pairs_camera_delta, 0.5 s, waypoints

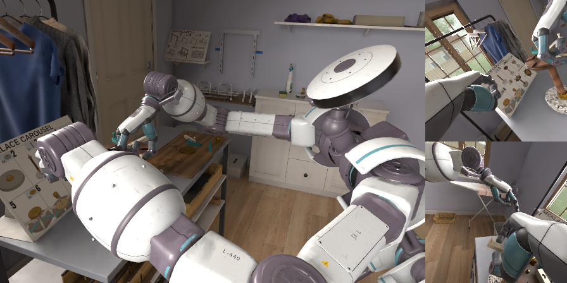R -219 60 923, 10 99 12, -78 16 -60, 9, tips 24 37 133, 26 80 135, 9 54 93. L -382 113 764, -27 78 57, 64 59 -50, 0, tips 45 -96 117, 40 -136 150, 7 -49 81. Base. Camera 1469, 4 -93 -37

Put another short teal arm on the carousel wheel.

R: position x=+29 y=-18 z=+46 rotation rx=+1.5 ry=-33.1 rz=-13.6 grip=-1 thumb thumb_x=+1 thumb_y=+0 thumb_z=+0 index index_x=+0 index_y=+0 index_z=+0 middle middle_x=+0 middle_y=+0 middle_z=+0 | L: position x=+0 y=+0 z=+0 thumb thumb_x=+0 thumb_y=+0 thumb_z=+0 index index_x=+0 index_y=+0 index_z=+0 middle middle_x=+0 middle_y=+0 middle_z=+0 | base forward=+0 left=+0 turn_left=+0.0
